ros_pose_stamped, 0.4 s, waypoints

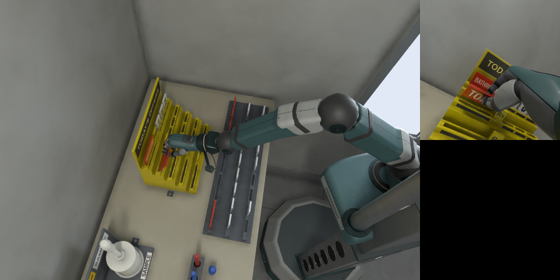R 320 699 182, 9 54 -84, 46 72 51, 0, tips 15 37 124, 17 53 125, 7 45 63. Base. Camera -200 691 1245, 45 -13 -88, -22 -98 3
pose: {position: {x: 0.3198, y: 0.6991, z: 0.1821}, orientation: {x: -0.242, y: -0.928, z: -0.283, w: 0.026}}
gripper: {position: 0.0000}
thumb: {thumb_x: 0.0150, thumb_y: 0.0369, thumb_z: 0.1239}
index: {index_x: 0.0169, index_y: 0.0529, index_z: 0.1252}
middle: {middle_x: 0.0066, middle_y: 0.0449, middle_z: 0.0630}
base: {forward: 0.0000, left: 0.0000, turn_left: 0.000}

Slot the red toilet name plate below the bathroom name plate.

pose: {position: {x: 0.3229, y: 0.6994, z: 0.1769}, orientation: {x: -0.261, y: -0.922, z: -0.282, w: 0.048}}
thumb: {thumb_x: 0.0159, thumb_y: 0.0455, thumb_z: 0.1206}
index: {index_x: 0.0184, index_y: 0.0432, index_z: 0.1214}
middle: {middle_x: 0.0066, middle_y: 0.0450, middle_z: 0.0630}
